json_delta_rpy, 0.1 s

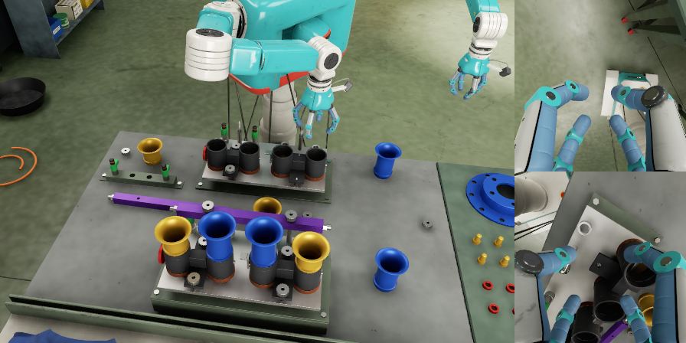R 357 -199 167, 0 0 -100, 46 -89 0, 68, tips 0 -40 122, 40 0 123, 0 41 123, -40 0 123. L 504 298 146, -1 0 -100, 78 -63 -1, 34, tips 0 24 123, 25 0 123, 0 -24 123, -24 0 123. Base. Camera 1000 -933 916, -56 46 -69, 64 77 0

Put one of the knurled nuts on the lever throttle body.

{"left": {"position": {"x": -0.5, "y": -0.1, "z": -0.1}}, "base": {"forward": 17.3, "left": -0.8, "turn_left": 0.9}}
